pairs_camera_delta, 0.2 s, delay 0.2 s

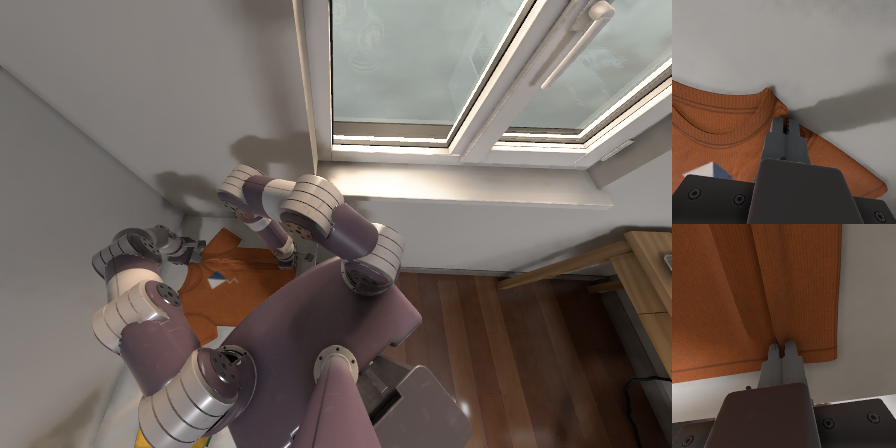R -175 159 905, 1 45 89, 4 -89 45, 4. L -566 143 913, 0 45 89, 5 -89 45, 4. Base. Camera 896, 0 -45 -89

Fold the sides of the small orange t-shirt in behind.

R: position x=+0 y=-8 z=-14 rotation rx=+1.1 ry=+0.1 rz=+0.0 grip=-4 | L: position x=+0 y=-6 z=-14 rotation rx=+1.0 ry=+0.2 rz=-0.1 grip=+1 | base forward=+0 left=+0 turn_left=+0.0
